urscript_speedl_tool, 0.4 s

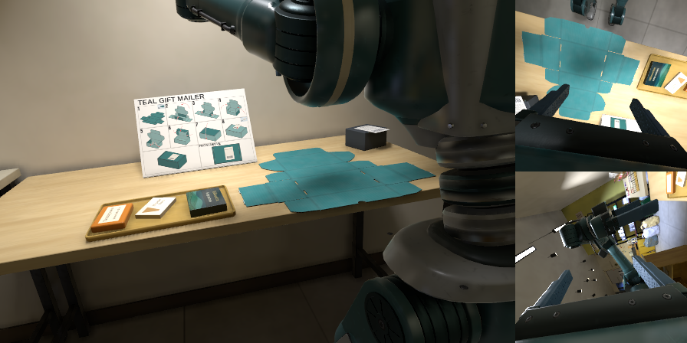R 265 -69 897, -92 -17 -35, -10 97 -21, 110. L 111 41 909, 0 100 0, -98 0 -21, 110. Base. Camera 380, -3 33 94, 100 8 0

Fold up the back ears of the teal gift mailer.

speedl(in_tool([0.258, 0.009, -0.094, 0.98, 0.59, 2.37]), a=5) # right
rq_move(0) # right
speedl(in_tool([0.000, 0.000, 0.000, 0.00, 0.00, 0.00]), a=5) # left
rq_move(0) # left
set_base([0.000, 0.000, 0.000])
